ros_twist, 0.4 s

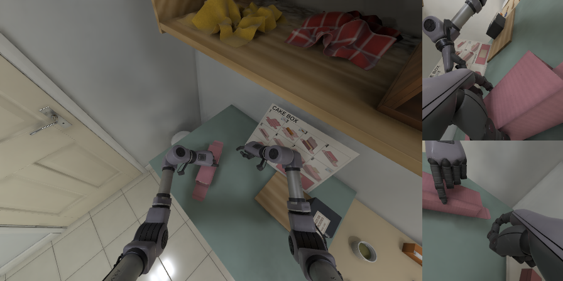R 569 -194 91, 4 4 -100, 81 59 5, 0, tips 32 78 94, 26 110 121, 5 40 64, -11 37 59, -27 36 55. L 549 8 58, 33 -22 -92, 17 97 -17, 53, tips 15 0 124, 25 -93 126, 5 -44 74, -11 -40 66, -27 -38 59. Base. Head 0 57. Camera 230 0 786, 54 0 -84, 0 -100 0

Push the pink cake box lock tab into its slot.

right_twist: {linear: {x: 0.000, y: 0.000, z: 0.000}, angular: {x: 0.00, y: 0.00, z: 0.00}}
right_gripper: {position: 0.000}
right_thumb: {thumb_x: 0.000, thumb_y: 0.000, thumb_z: 0.000}
right_index: {index_x: 0.000, index_y: 0.000, index_z: 0.000}
right_middle: {middle_x: 0.000, middle_y: 0.000, middle_z: 0.000}
right_ring: {ring_x: 0.000, ring_y: 0.000, ring_z: 0.000}
right_little: {little_x: 0.000, little_y: 0.000, little_z: 0.000}
left_twist: {linear: {x: 0.005, y: 0.001, z: -0.001}, angular: {x: 0.05, y: 0.41, z: 0.52}}
left_gripper: {position: 0.036}
left_thumb: {thumb_x: 0.003, thumb_y: -0.034, thumb_z: 0.001}
left_index: {index_x: -0.002, index_y: 0.033, index_z: 0.000}
left_middle: {middle_x: 0.000, middle_y: 0.000, middle_z: -0.011}
left_ring: {ring_x: 0.000, ring_y: 0.000, ring_z: -0.013}
left_little: {little_x: 0.000, little_y: 0.000, little_z: -0.009}
cmd_vel: {linear: {x: 0.000, y: 0.000}, angular: {z: 0.000}}
head: {pan: 0.00, tilt: 0.00}
